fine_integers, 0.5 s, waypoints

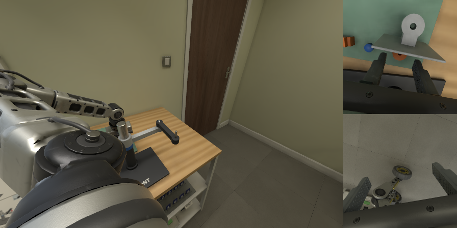R 101 -499 792, 0 0 -100, -87 -50 0, 110. L 141 598 849, 1 13 -99, 100 -9 0, 47. Base. Head 55 30. Camera 92 74 1293, 50 71 -50, 82 -57 0
10052,-49940,79206,27189,-15682,-1,11000,14086,59808,84924,-22441,-20602,-1535,4722,0,0,0,9600,5224

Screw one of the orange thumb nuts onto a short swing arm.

10049,-49942,79203,27189,-15682,-1,11000,14213,59954,80413,-22386,-20576,-1577,4722,-3,0,0,9598,5224
